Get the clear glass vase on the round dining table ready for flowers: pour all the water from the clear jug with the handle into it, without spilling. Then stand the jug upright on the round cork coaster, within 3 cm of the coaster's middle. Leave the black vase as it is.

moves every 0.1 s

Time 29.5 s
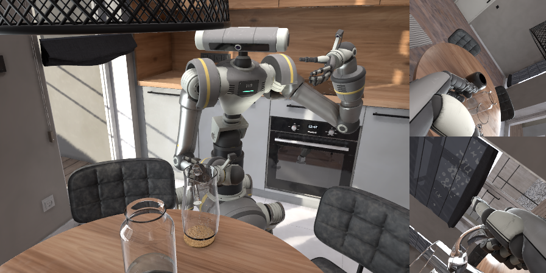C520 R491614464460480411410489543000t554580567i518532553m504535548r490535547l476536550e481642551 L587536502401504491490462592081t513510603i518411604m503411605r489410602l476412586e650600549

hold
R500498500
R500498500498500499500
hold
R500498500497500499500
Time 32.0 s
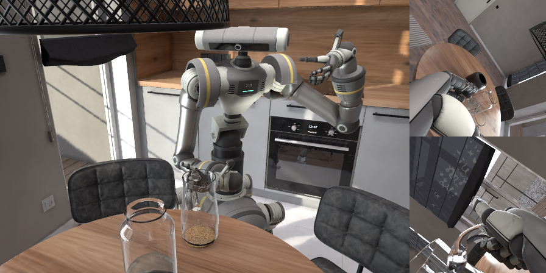C520 R490620464460478411410491543000t555580567i518533552m504535548r490535547l476536550e481641553 L587536502401504491490463592081t513510603i518411604m503411605r489410602l476412586e650600549

hold
hold
R501503500500500501500l500500499
Ri500502507m500500509r500500508l500501504
Ri500514526m500509530r500509529l499509519
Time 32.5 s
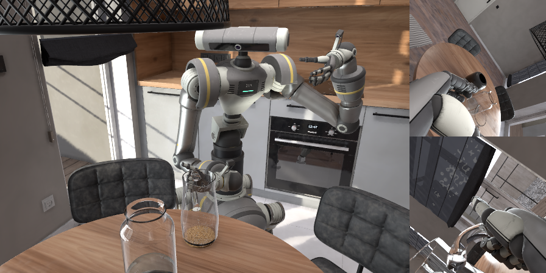C520 R490620464460479411410490543000t555580567i518533554m504535549r490535548l476536551e481641553 L587536502401504491490462592081t513510603i518411604m503411605r489410602l476412586e650600549

Ri501530533m500528542r499528540l498517523
Ri501533526m499535534r499528531l497521519
Ri501519510r499519512l498515509
Ri501510503m501513504r499510503
Rm500505501
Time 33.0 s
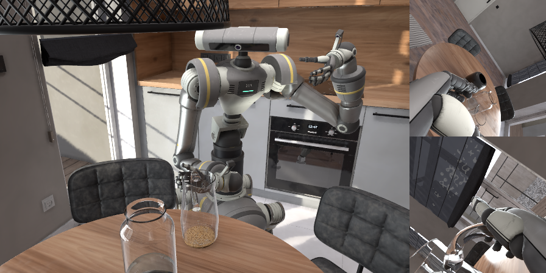C520 R490621464460479411410490543000t555580567i519564587m504568593r489561587l474557576e481641553 L587536502401504491490462592081t513510603i518411604m503411605r489410602l476412586e650600549

R500500500r500504501
R500500505500503500500t499501501
R500499512500506500500
R500498520499509500500
R499497525499510500500e506500510
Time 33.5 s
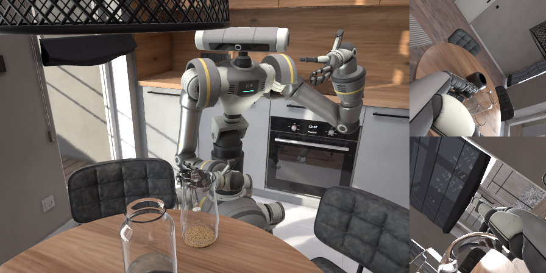C520 R490621470453478415414491550000t554581568i520567588m504571593r489565589l474558577e483642555 L587536502401504491490462592081t513510603i518411604m503411605r489410602l476412586e650600549

R500495529500510500500t501499500e504500513
R500492532500509500500
R500491531500506500500t500500499
R500490528500504500500
R500491523
